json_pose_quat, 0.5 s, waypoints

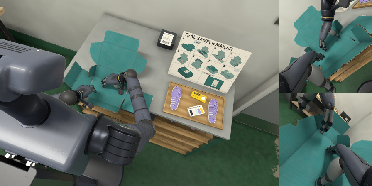R 464 -16 835, 1 3 -100, -3 100 3, 96, tips 15 -11 122, 21 106 124, 4 106 125, -12 107 122, -28 104 102. L 326 65 886, 1 0 -100, -100 8 -1, 96, tips 15 12 123, 21 -106 124, 4 -106 125, -13 -107 122, -28 -102 103. Base. Camera -39 -268 1856, 46 7 -88, 32 -94 10
{"right": {"position": [0.464, -0.016, 0.835], "rotation": [0.007, -0.015, 1.000, 0.015], "gripper": 0.096, "thumb": [0.015, -0.011, 0.122], "index": [0.021, 0.106, 0.124], "middle": [0.004, 0.106, 0.125], "ring": [-0.012, 0.107, 0.122], "little": [-0.028, 0.104, 0.102]}, "left": {"position": [0.326, 0.065, 0.886], "rotation": [0.003, -0.678, 0.735, -0.002], "gripper": 0.096, "thumb": [0.015, 0.012, 0.123], "index": [0.021, -0.106, 0.124], "middle": [0.004, -0.106, 0.125], "ring": [-0.013, -0.107, 0.122], "little": [-0.028, -0.102, 0.103]}, "base": [0.000, 0.000, 0.000]}

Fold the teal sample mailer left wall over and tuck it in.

{"right": {"position": [0.463, -0.017, 0.823], "rotation": [0.000, -0.011, 1.000, 0.001], "thumb": [0.017, -0.008, 0.123], "middle": [0.001, 0.108, 0.126], "little": [-0.028, 0.105, 0.102]}, "left": {"position": [0.345, 0.066, 0.842], "rotation": [0.003, -0.681, 0.732, -0.001], "little": [-0.028, -0.104, 0.102]}}
